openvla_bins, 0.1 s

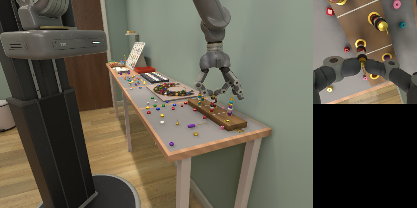R 238 -39 732, 10 93 35, 99 -7 -11, 4, tips 0 -18 158, 30 94 176, 0 10 160, -30 94 176. Base. Camera 1138, -3 -93 -36

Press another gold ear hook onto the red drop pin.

128 128 128 128 128 128 10 128 126 127 128 128 128 128 130 128 128 128 128 128 128 128
